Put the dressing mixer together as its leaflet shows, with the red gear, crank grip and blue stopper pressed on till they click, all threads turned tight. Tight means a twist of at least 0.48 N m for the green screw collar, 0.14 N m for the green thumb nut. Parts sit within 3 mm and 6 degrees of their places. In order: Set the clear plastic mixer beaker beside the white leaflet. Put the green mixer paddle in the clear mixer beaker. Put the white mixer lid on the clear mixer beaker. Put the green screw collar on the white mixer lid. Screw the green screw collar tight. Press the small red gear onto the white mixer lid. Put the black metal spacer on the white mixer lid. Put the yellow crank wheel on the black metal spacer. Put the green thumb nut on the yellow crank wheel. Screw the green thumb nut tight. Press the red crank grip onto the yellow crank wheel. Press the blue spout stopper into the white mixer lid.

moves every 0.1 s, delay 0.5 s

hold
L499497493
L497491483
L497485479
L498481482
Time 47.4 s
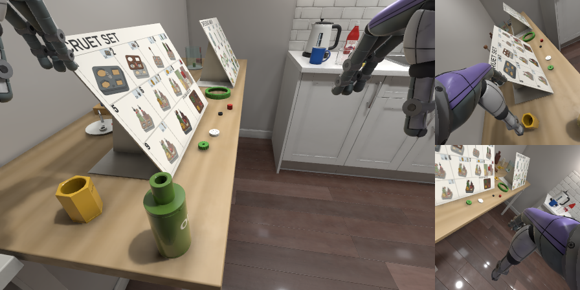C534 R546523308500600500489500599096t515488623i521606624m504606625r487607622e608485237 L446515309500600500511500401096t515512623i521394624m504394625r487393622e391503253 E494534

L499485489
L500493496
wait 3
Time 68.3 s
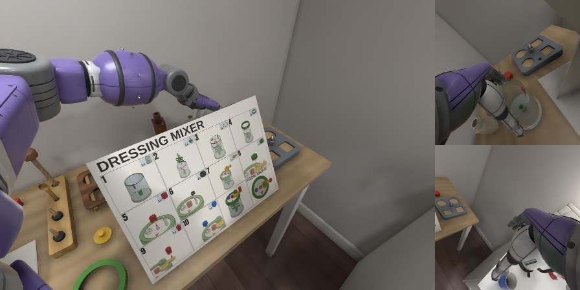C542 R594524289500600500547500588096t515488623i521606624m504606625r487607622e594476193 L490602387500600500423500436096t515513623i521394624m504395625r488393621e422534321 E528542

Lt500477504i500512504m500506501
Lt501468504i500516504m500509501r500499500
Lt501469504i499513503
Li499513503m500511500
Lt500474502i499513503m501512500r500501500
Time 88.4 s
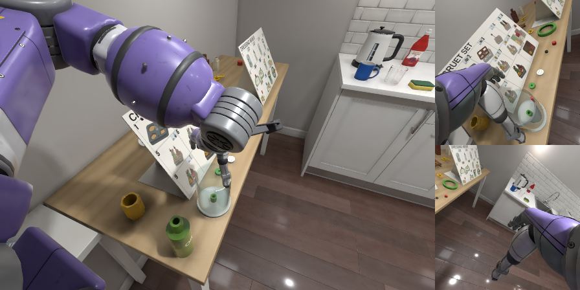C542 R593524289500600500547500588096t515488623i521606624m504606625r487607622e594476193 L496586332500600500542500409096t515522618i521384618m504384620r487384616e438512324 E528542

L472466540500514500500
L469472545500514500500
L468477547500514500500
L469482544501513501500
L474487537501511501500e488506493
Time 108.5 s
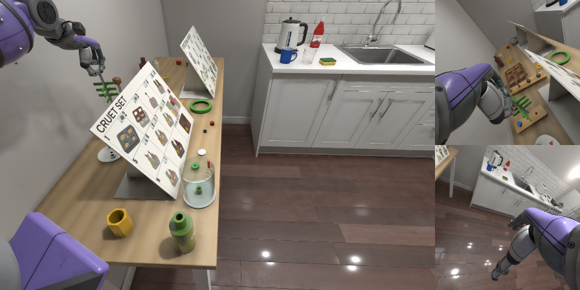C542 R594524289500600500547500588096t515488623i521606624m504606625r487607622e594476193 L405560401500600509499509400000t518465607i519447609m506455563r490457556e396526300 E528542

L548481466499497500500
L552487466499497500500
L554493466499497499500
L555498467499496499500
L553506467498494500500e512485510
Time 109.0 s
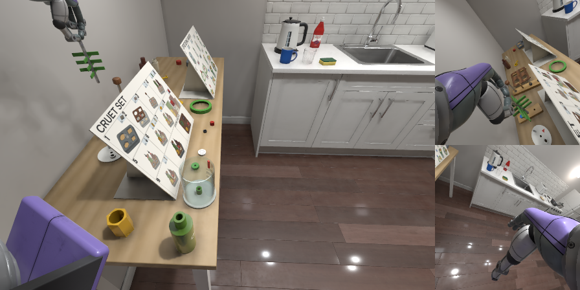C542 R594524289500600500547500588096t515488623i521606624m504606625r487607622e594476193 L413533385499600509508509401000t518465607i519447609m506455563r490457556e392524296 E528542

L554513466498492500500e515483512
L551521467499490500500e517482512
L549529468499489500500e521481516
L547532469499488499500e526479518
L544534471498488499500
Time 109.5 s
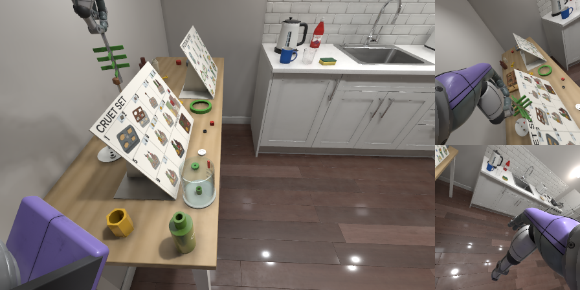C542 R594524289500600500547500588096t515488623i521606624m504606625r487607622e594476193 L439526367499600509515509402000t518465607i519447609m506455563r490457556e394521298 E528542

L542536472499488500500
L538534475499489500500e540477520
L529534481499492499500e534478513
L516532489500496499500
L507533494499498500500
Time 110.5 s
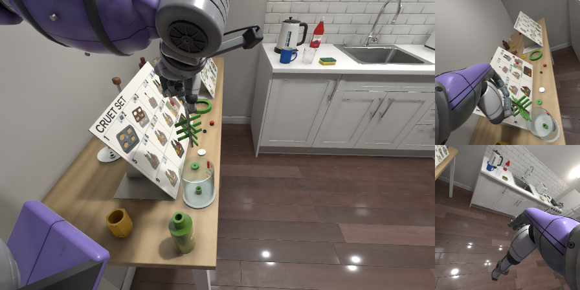C542 R593524289500600500547500588096t515488623i521606624m504606625r487607622e594476193 L482556339496600508548508413000t518465607i519447609m506455563r490457556e421502314 E528542

L500500500
hold
L500501500
L503509500500500501500e508499503
L505519500499500503500e514502507
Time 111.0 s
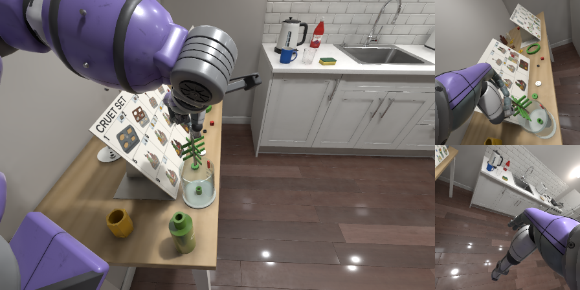C542 R593524289500600500547500588096t515488623i521606624m504606625r487607622e594476193 L483570338496600506549508413000t518465607i519447609m506455563r490457556e424508318 E528542

L505526501499500503500e516506508
L503529500
L500530500
L499531500t503493497
L500525500
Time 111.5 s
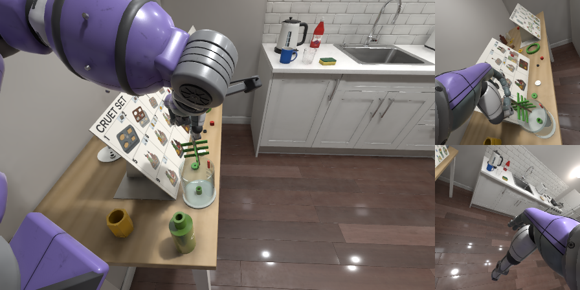C542 R593524289500600500547500588096t515488623i521606624m504606625r487607622e594476193 L484571338496600506549508413000t517465606i522448608m506455563r490457556e426508318 E528542

L500519499
L500510499
hold
L500500500
hold
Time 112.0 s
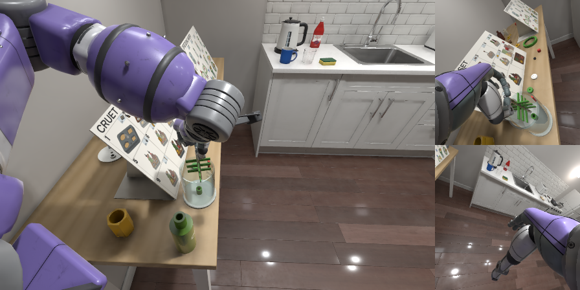C542 R594524290500600500547500588096t515488623i521606624m504606625r487607622e594476193 L485587338493600505549508413000t517465606i522448608m506455563r490457556e432514323 E528542

Lt502497499i498504497
L500501500t501497499m500500501r500500501
L501503500500500501500m500501502r500501502
L501504500i500503498
L500504500t500496498i500503498m500501502
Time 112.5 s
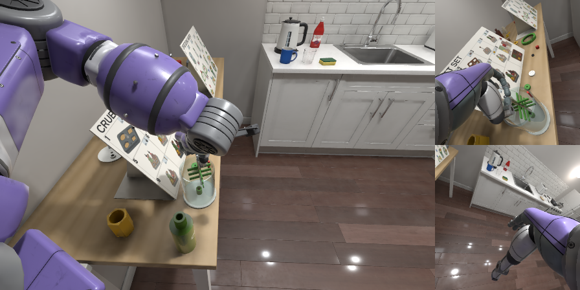C542 R594524289500600500547500588096t515488623i521606624m504606625r487607622e594476193 L485592338493600505549508413000t518465606i522448608m506455563r490457556e433517324 E528542

L499505500
L499505500
L500505500e503499501
L501505500i501504498
L500504500m500499499
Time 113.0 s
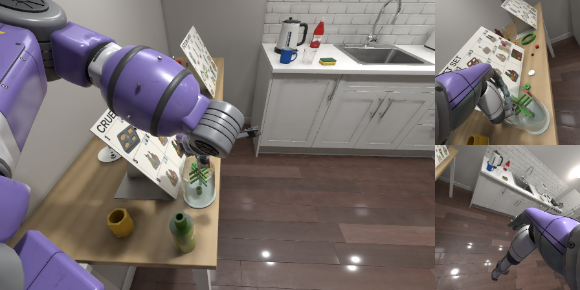C542 R594524289500600500547500588096t515488623i521606624m504606625r487607622e594476193 L485593338492600505548509413000t519466607i520448608m506456564r490458557e434517324 E528542

L500505500t500495498
L500506500i501505497r500499499
L500499500t500494497i500506496m500500499
Li501506496
Lm500500499
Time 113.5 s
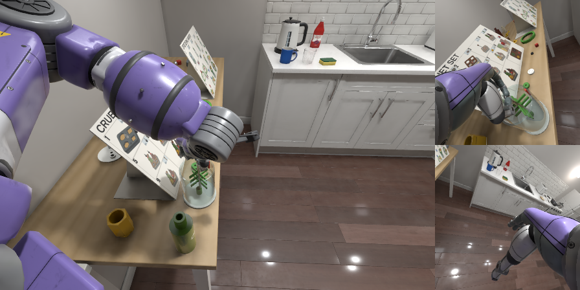C542 R594524289500600500547500588096t515488623i521606624m504606625r487607622e594476193 L485596338492600506549509413000t519466607i519447608m506456565r490458557e435518324 E528542

Lm500500499r500500499
hold
hold
L500494500
L500488500
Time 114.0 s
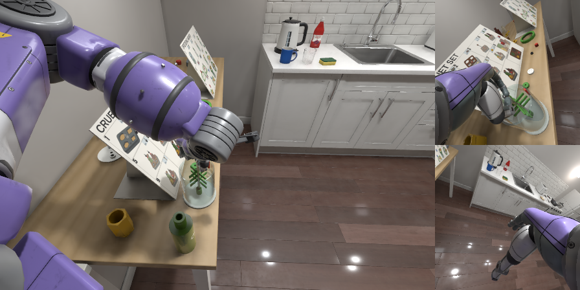C542 R594524289500600500547500588096t515488623i521606624m504606625r487607622e594476193 L485596338492600505549509413000t518466607i519447608m506455564r490457557e435518324 E528542

L500487500
L500489500
R500500500 L500493500
hold
hold
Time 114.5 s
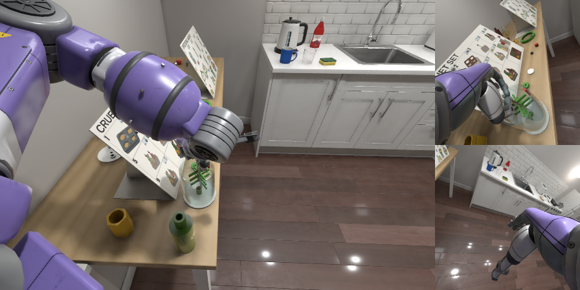C542 R594524289500600500547500588096t515488623i521606624m504606625r487607622e594476193 L485595338492600505549509413000t518465606i520447608m506455563r490457556e434518324 E528542

hold
L500501499
L501502498499500502500
L502503498498500503500
L503503499499500503500
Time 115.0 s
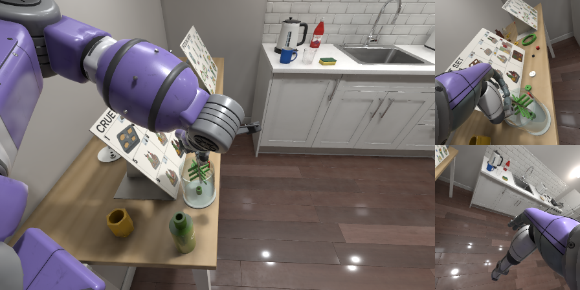C542 R594524289500600500547500588096t515488623i521606624m504606625r487607622e594476193 L485590338492600505549509413000t518465606i520447608m506455563r490457556e433516324 E528542

L502504499499500502500
L501505499
L500505499
L500505500
L500505500
L500505500
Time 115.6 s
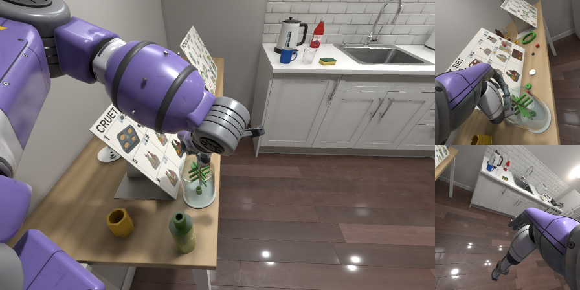C542 R594524289500600500547500588096t515488623i521606624m504606625r487607622e594476193 L486592337488599504548509413000t518465606i520447608m506455563r490457556e436516324 E528542

L500505500
L500506500
L500505500
L500505500e503500501
L500506500t502494498i500507496e504500501
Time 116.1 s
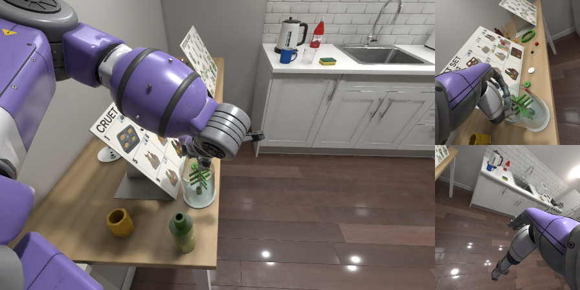C542 R594524289500600500547500588096t515488623i521606624m504606625r487607622e594476193 L486595337488599503548509413000t518465606i520447608m506455563r490457556e437517325 E528542

L500499500t502493497i500508495e499501500
hold
hold
hold
hold
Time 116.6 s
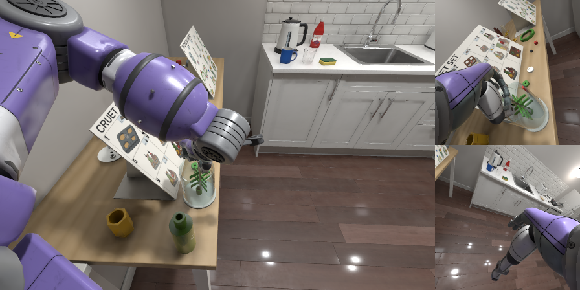C542 R593524289500600500547500588096t515488623i521606624m504606625r487607622e594476193 L486597337488599503548509413000t518465606i520447608m506455563r490457556e438518325 E528542

hold
L500494500
L499487500
L500485500
L500488499
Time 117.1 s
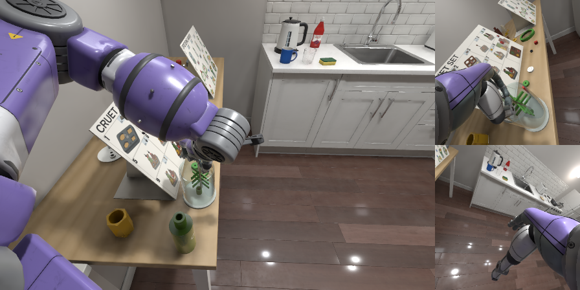C542 R593524289500600500547500588096t515488623i521606624m504606625r487607622e594476193 L486596337488599503548509413000t519466607i519447608m506455563r490457556e437519325 E528542

L500493499
hold
L500499501
hold
L500500500t499493497
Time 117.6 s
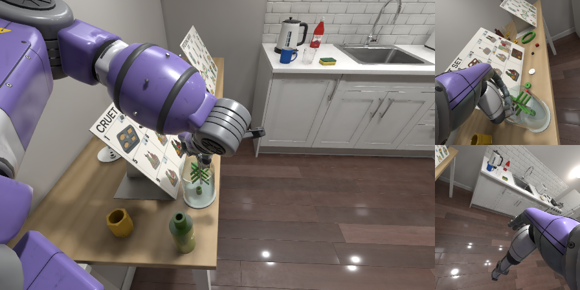C542 R593524289500600500547500588096t515488623i521606624m504606625r487607622e594476193 L486592337488599503548509413000t519466607i519447608m506455563r490457556e436517325 E528542

L500502500499500501500
L500504500
L500504500498500501500
L500504500
L500504500
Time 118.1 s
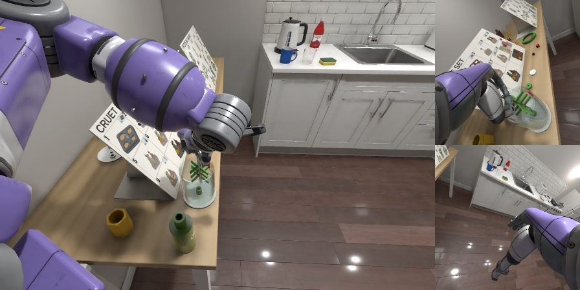C542 R593524289500600500547500588096t515488623i521606624m504606625r487607622e594476193 L486590337488599503548509413000t519466607i519447608m506455563r490457556e436516324 E528542

L499505500
L500505500
L500505500
L500505500
L500505500
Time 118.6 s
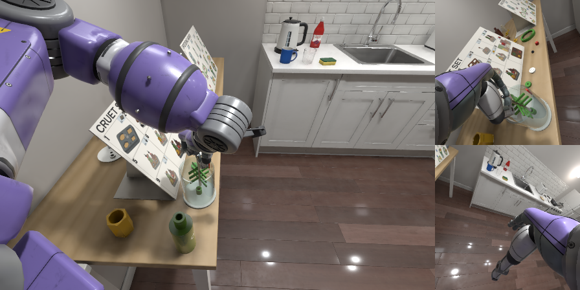C542 R593524289500600500547500588096t515488623i521606624m504606625r487607622e594476193 L485592337487599501548507413000t518466607i519447608m506455563r490457556e436517325 E528542

L500505500
L500505500
L500505500
L500505500
L500505500
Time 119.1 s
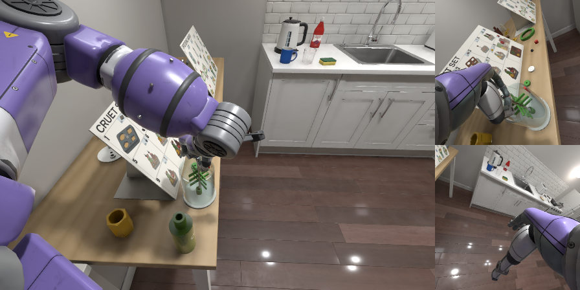C542 R593524289500600500547500588096t515488623i521606624m504606625r487607622e594476193 L485595337487599501548507413000t518466607i519447608m506455563r490457556e437518325 E528542

L500500500
hold
hold
hold
hold
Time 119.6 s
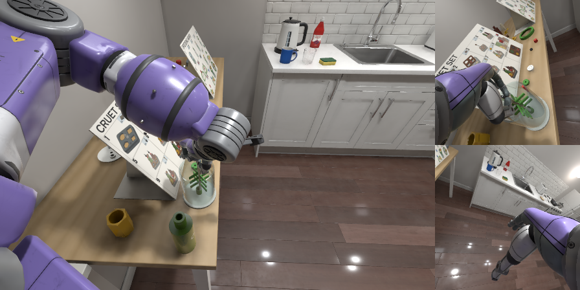C542 R593524289500600500547500588096t515488623i521606624m504606625r487607622e594476193 L485597337487599501548508413000t518466607i519447608m506455563r490457556e437520326 E528542

hold
L500499500
L499498501499500500500
L498497502
L497497503498500500500
L496499503
L497501503498500500500
